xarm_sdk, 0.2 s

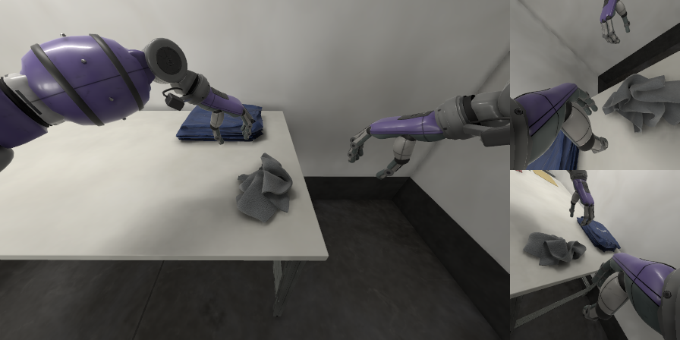R 508 -252 929, 9 5 -99, 80 59 10, 48, tips 15 15 124, 21 78 126, 4 78 126, -12 79 122. L 634 60 929, 18 -4 -98, -33 94 -9, 56, tips 15 -11 124, 21 -82 125, 4 -83 125, -13 -83 122. Base. Head 0 40. Camera 210 0 1165, 76 0 -64, 0 -100 0
right.set_servo_cartesian([508.1, -251.8, 929.0, 174.1, 0.5, 126.5])
right.set_gripper_position(427)
right.move_thumb(14.9, 15.0, 124.4)
right.move_index(20.7, 78.4, 125.6)
right.move_middle(4.2, 78.1, 125.5)
right.move_ring(-12.4, 78.9, 121.7)
left.set_servo_cartesian([633.6, 59.7, 928.7, -174.6, 8.9, -160.0])
left.set_gripper_position(499)
left.move_thumb(15.1, -11.1, 124.2)
left.move_index(21.4, -82.0, 125.0)
left.move_middle(3.8, -82.7, 125.2)
left.move_ring(-12.8, -83.1, 121.8)
base.move(0.0, 0.0, 0.0)
head.move(0.0, 40.2)

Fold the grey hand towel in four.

right.set_servo_cartesian([503.1, -244.8, 929.0, 174.2, 0.4, 126.5])
right.set_gripper_position(417)
right.move_thumb(14.9, 15.2, 124.4)
right.move_index(20.7, 78.3, 125.6)
right.move_middle(4.2, 78.6, 125.5)
right.move_ring(-12.5, 78.3, 121.7)
left.set_servo_cartesian([642.7, 33.9, 921.7, -175.4, 9.7, -162.1])
left.set_gripper_position(504)
left.move_thumb(15.1, -10.8, 124.2)
left.move_index(21.3, -82.1, 125.0)
left.move_middle(3.8, -82.1, 125.2)
left.move_ring(-12.7, -83.3, 121.8)
base.move(0.0, 0.1, 0.0)
head.move(-0.1, 40.1)
